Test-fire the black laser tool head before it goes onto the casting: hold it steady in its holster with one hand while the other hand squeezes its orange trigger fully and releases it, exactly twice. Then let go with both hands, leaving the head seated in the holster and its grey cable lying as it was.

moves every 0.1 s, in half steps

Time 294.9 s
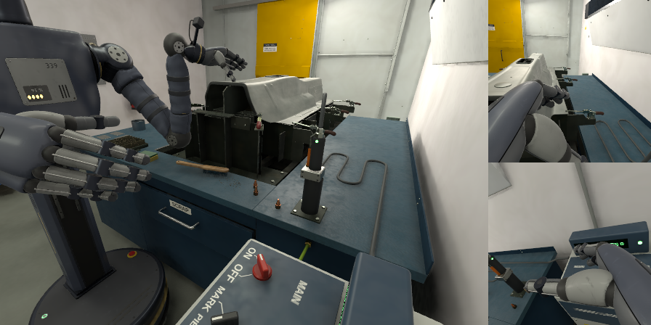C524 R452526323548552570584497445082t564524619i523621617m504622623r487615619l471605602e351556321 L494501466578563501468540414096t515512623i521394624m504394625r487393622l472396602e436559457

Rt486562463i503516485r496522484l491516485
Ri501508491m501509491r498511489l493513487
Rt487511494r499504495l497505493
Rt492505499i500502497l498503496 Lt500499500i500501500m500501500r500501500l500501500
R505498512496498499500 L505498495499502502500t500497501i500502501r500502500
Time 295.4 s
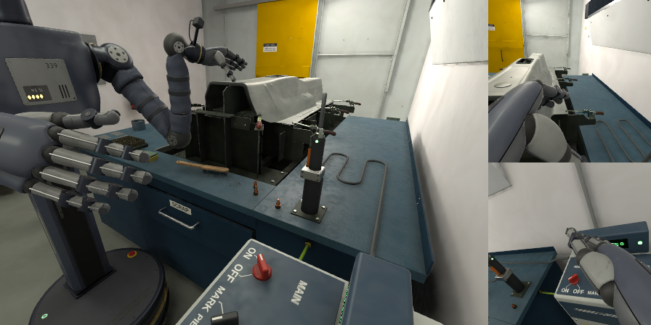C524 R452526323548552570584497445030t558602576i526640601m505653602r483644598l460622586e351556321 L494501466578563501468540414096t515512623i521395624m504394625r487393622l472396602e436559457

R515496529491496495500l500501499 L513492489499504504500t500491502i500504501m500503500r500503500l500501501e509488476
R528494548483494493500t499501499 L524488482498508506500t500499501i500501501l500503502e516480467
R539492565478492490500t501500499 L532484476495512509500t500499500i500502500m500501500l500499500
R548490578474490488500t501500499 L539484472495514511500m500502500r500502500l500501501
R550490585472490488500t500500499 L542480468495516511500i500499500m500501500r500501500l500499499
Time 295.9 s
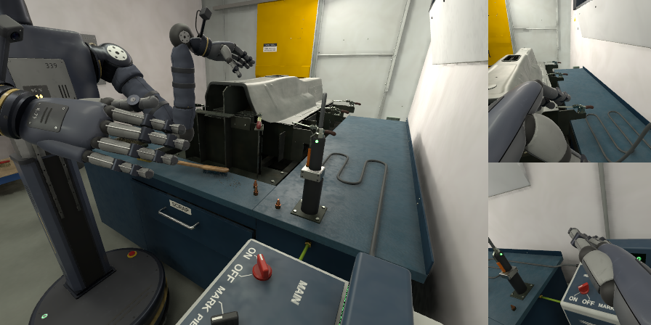C524 R461525337548560564586482453028t556603575i526640601m505653602r483644598l460623585e358556324 L501498460573568492458535416094t515508624i521401626m504397625r488397622l472397603e442553449

R554488588471490485500e540484512 L543478467495516511500t500497501i500496499r500503500l500503501
R556488589471488485500e538472498 L543478467494516513500t500490502i500499500m500502500r500503500l500503502
R554488586471488485500e539460486 L543480467494516513500t500498500i500501499m500504500r500503500l500501501
R556488587471488485500e541448481 L543480467495516511500t500500499i500502500m500504500r500503500l500502501
R559490586472490488500e547436480 L545480465495516511500t500502499i500503499m500504500
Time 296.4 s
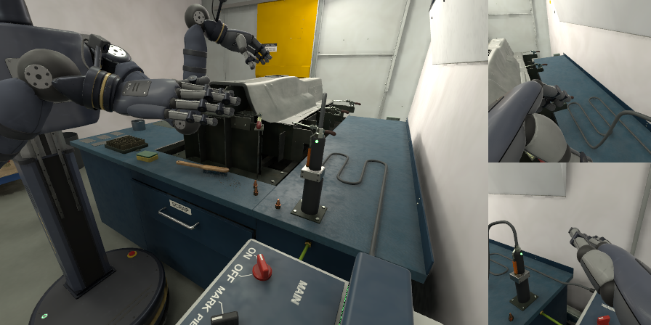C524 R476522361550570551587459471028t556604574i526640601m505653602r483644598l460623585e369546324 L513493450562576478442525423087t515503625i521401626m504401625r488401622l472400605e450541443

R559490586472490488500e554442501 L545478465495516511500t500496500i500501500m500502500r500503500l500503502
R560490582471488485500e559458527 L543478467495516511500t500486501i500506501m500504500
R564488581471488485500e560464544 L543478467495516511500t500497500i500502500m500501500r500503500l500503502
R567488579471490485500e562462551 L545480467495516511500t500492500i500506500m500504500
R569488578471490485500e560452551 L545480467495516511500t500505499i500500499r500502500l501501500
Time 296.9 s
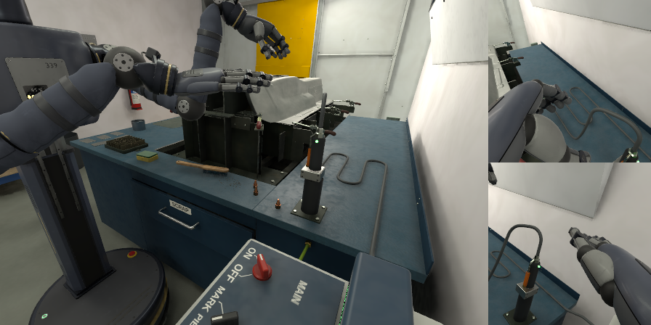C524 R494519383554576536583444494028t556604574i526641601m505653602r483644598l460623585e386533331 L525487440548581466428514432075t515496625i521406626m504405625r488405621l472404607e455527438

R572488575471488485500e559428542 L545480467495516511500t500499500i500499500m500502500r500502500l501501501
R576486570471488485500e556404537 L545478465495516511500t500503500i500499500m500501500r500501500l500502501
R571488556475492487500e549402539 L540482468495514511500t500498500i500502500r500503500
R563490543480492490500e539412545 L532484474495512509500t500492500i500506500m500502500r500504500l500502501
R551490527484494491500e528426541 L524486482496508505500t500499500i500504500m500504500
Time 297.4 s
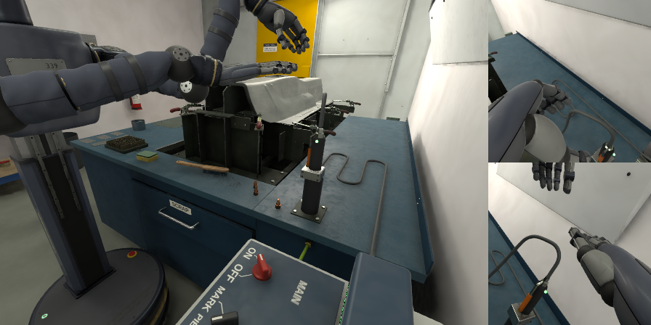C524 R513517401560577522575437518028t556604574i526641601m505653602r483644598l460623585e400510343 L536482431533584456418502442071t515494625i521409626m504407625r488408621l472408608e459512436

R537490515490496493500e517446534 L516490486499506504500t500495500
R521494506495498496500e512470524 L509496492499504502500t500504500m500502500
R508496500e504486509 L503498497
hold
hold
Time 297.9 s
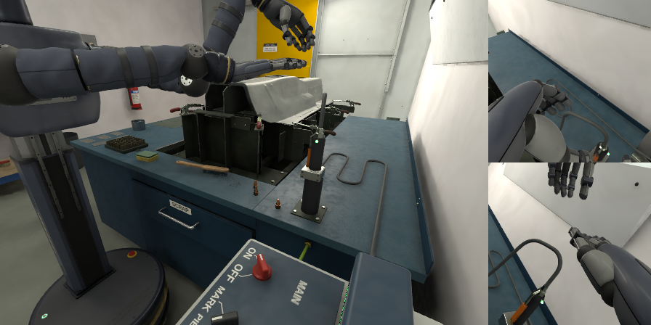C524 R519516403562576519573435524028t556604574i526641601m505653602r483644598l460623585e402501348 L538481429530584455416500445069t515495625i521411626m504411625r488410621l473408608e460509436

hold
R500502500 L498502499
R500510500e500510500 L498508499e500508500
R500518500e500520500 L500516500e501516502
R500526500e500528500 L500526500e501526502
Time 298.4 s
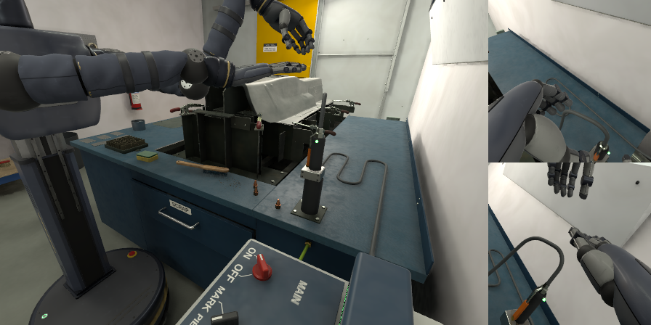C524 R519518403562576519573435523028t556604574i526641601m505653602r483644598l460623585e402504348 L538483429530584455417500445070t515496625i521411626m504411625r488410621l473408608e460511436

R500532500e500534500 L500532500e500532500
R500540500e500540500 L500540500e498540499
R498546499e500542500 L500546500e498544499
R498538499e500536500 L500538500e500538500
R500536500e500536500 L498536499e500536500
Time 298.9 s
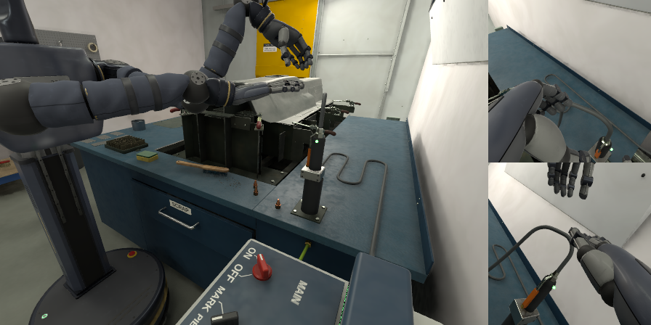C524 R519529403562576519573435523028t556604574i526641601m505653602r483644598l460623585e402514348 L538494429530584455417500445070t515496625i521411626m504411625r488410621l473408608e460521436

R500534500e500536500 L498534499e500534500
R500536500e500536500 L500536500e500534500
R500532500e500532500 L500532500e500532500
R500532500e500532500 L500532500e500532500
R498532499e501534498 L498532499e500532500
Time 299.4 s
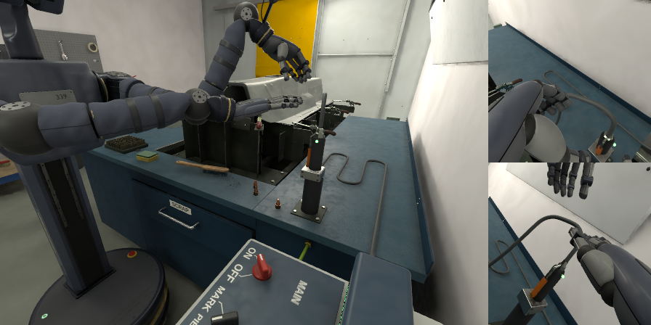C524 R519539403562576519573435523028t556604574i526641600m505653602r483644598l460623585e402524348 L538505429530584455417500445070t515496625i521411626m504411625r488410621l473408608e460531436

R498532499e501534498 L498532499e500532500
R500532500e500534500 L500532500e500532500
R500534500e500534500 L500534500e500534500
R500532500e500534500 L500534500e500534500
R500532500e500534500 L500534500e500534500
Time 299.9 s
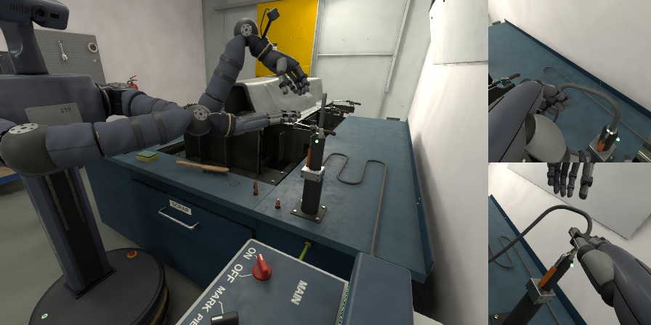C524 R519548403562576519573435523028t556604574i526641600m505653602r483644598l460623585e402533348 L538514429530584455417500445070t515496625i521411626m504411625r488410621l473408608e460541436

R500536500e500536500 L498534499e500536500
R498538499e501538498 L498536499e500538500
R498540499e501540498 L500540500e500540500
R500538500e500540500 L500540500e500538500
R500538500e500538500 L500536500e500536500
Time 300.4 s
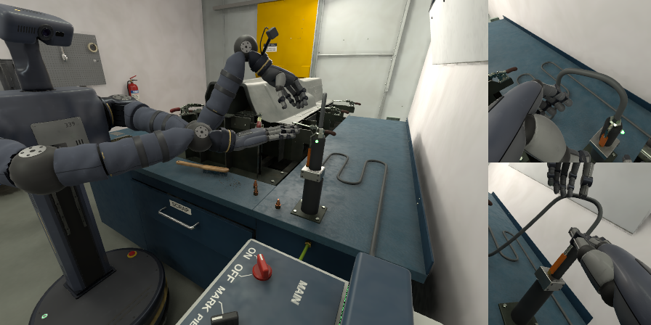C524 R519559403562576519573435523028t556604574i526641600m505653602r483644598l460623585e402544348 L538525429530584455417500445070t515496625i521411626m504411625r488410621l473408608e460551436

R500538500e500538500 L500538500e500538500
R500536500e500538500 L500538500e502538501
R500540500e500540500 L500540500e500540500
R500542500e500540500 L498540499e500540500
R498538499e500540500 L498538499e500538500
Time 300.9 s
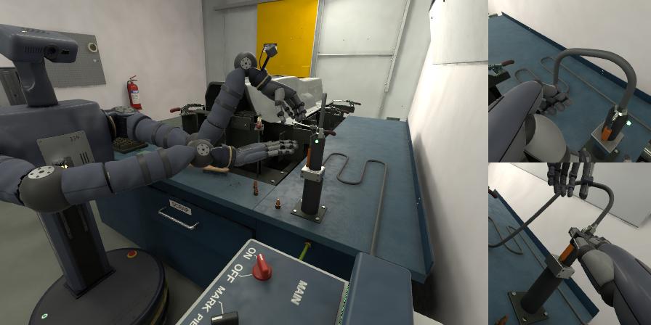C524 R519570403562576519573435523028t556604574i526641600m505653602r483644598l460623585e402555348 L538536429530584455417500445070t515496625i521411626m504411625r488410621l473408608e460562436

R498534499e500536500 L500534500e500534500
R500530500e500530500 L500530500e502530501
R500538500e500536500 L498538499e500538500
R500538500e500538500 L500538500e500538500
R500536500e500536500 L500534500e500534500
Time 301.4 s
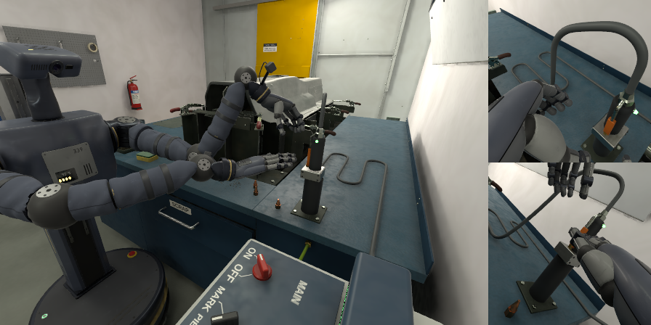C524 R519580403562576519573435523029t556604574i526641600m505653602r483644598l460623585e402565348 L538546429530584455416500445070t515496625i521411626m504411625r488410621l473408608e460572436

R500530500e500532500 L498530499e502530501
R498524499e501530498 L498524499e502526501
R498516499e501520498 L500516500e502516501
hold
hold
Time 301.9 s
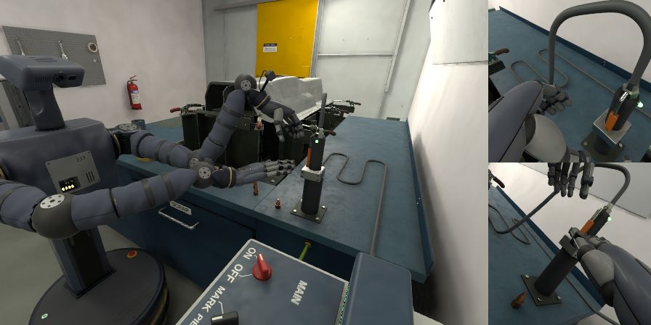C524 R519585403562576519573435523029t556604574i526641600m505653602r483644598l460623585e402571348 L538550429530584455417500445070t515496625i521411626m504411625r488410621l473408608e460578436

R502500501498500499500 L504508495496504499500
R506504502e502494507 L512518487494508498500
R509504505e505488512 L531522480491516495500
R511504505e506486516 L547522474490524493500t500499500i500501500m500501500r500501500l500501500
R513504504e505488520 L548522470488528492500t500496500i500502500m500502500e510500524
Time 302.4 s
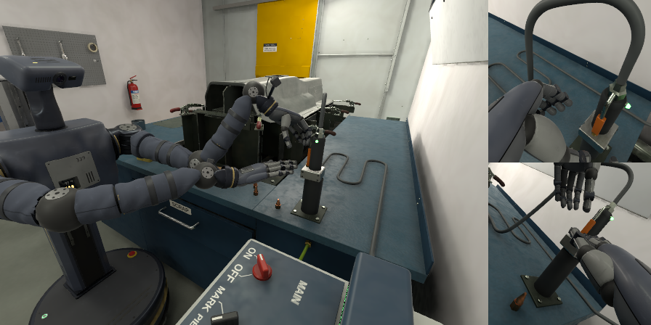C524 R521585403562576519573435524029t556604574i526641600m505653602r483644598l460623585e403568350 L546555423525579445409500458069t515495625i521411626m504411625r488410621l473409609e460579436

R513506504e506492523 L543522467487530494500t500499500m500503500r500503500l500502501e511500528
R513508504 L535520466487530496500t500496500i500502500m500502500
R513506506 L526516466487530496500t500487500i500507500m500504500r500505500l500505501
R512504503 L518512472490526497500t500497500i500504500l500504500
R509506505 L512508479492522498500t500498499i500504500m500505500r500505500l500504500
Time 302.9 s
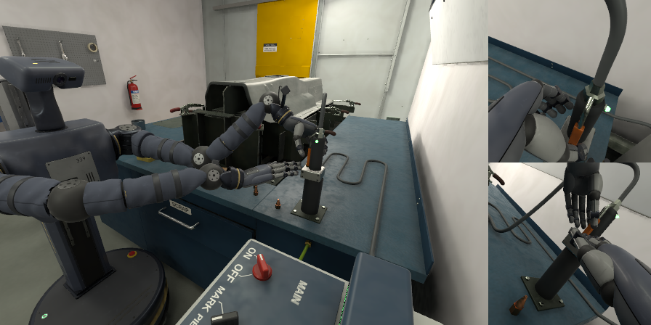C524 R525587405562576519573435524029t556604574i526641600m505653602r483644598l460623585e404567356 L553559414510572432401499484055t515487625i521417626m504416625r488416621l473415609e462576441

R508506502 L506504485494518498500t500501499m500501500r500504500l500503500
R506506502 L501502488496512499500t500491499i500505500m500502500r500505500l500505500
R504504501 L498500491498506499500t499500500i500501500
R502506501 L495500495t500489499i500506499m500505499
L492500498t500501500i500502500m500503500
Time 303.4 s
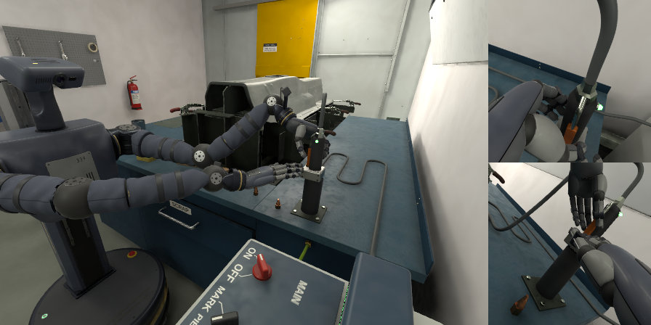C524 R526589405562576519573435524029t556604574i526641600m505653602r483644598l460623585e405567360 L553560412505570429400499492046t515481624i521420625m504420625r488421621l473420609e462574442

R500504500 Lt500494500i500504500m500501500r500504500l500503500
L494500498t500504501i500503500m500501501r500501500l500499500
Ll500499500
Lt500504500i500505500m500502500
Lr500499500
Li500507500m500503500
